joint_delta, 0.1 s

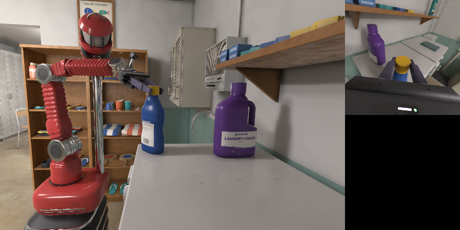R joints -68 -15 106 -49 33 54, 334 480 1347, 70 62 -37, 66 -75 0, 49. Camera 1076 467 1360, -98 11 -14, 11 99 3

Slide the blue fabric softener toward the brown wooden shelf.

R500500497503502496490
